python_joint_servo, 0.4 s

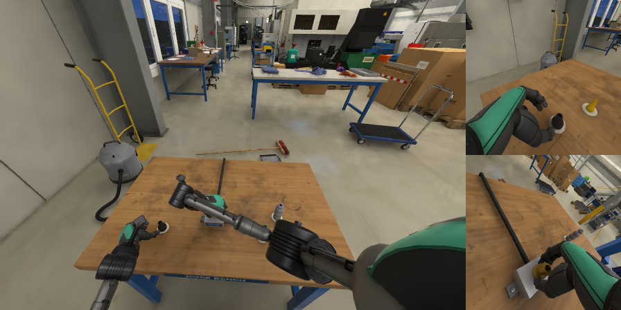R joints 38 1 -52 66 -4 -110 120, 478 -74 819, 0 0 -100, 18 -98 0, 23, tips 16 28 124, 23 67 125, 6 64 125, -10 43 56, -22 42 51. L joints -9 12 -14 107 -16 -47 86, 478 168 828, 45 -43 -78, -70 -72 0, 43, tips 15 -18 124, 24 -76 125, 7 -76 125, -10 -40 66, -22 -39 60. Torso joints 345. Camera 99 -27 1416, 75 -25 -61, -30 -95 1
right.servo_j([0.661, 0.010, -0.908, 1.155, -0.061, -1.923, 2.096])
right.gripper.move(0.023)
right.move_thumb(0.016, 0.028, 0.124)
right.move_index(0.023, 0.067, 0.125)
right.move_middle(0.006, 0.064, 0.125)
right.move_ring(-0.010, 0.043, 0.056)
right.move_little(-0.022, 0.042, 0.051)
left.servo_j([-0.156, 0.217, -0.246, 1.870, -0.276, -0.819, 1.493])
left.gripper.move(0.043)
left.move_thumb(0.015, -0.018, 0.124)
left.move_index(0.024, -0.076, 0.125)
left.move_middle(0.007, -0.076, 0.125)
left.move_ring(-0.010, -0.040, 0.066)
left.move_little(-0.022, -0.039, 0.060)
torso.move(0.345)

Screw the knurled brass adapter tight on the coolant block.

right.servo_j([0.661, 0.014, -0.912, 1.159, -0.061, -1.915, 2.082])
right.gripper.move(0.008)
right.move_thumb(0.017, 0.039, 0.121)
right.move_index(0.022, 0.061, 0.123)
right.move_middle(0.006, 0.060, 0.123)
right.move_little(-0.021, 0.041, 0.051)
left.move_index(0.024, -0.075, 0.125)
left.move_middle(0.006, -0.075, 0.125)
left.move_ring(-0.010, -0.041, 0.066)
left.move_little(-0.021, -0.039, 0.060)
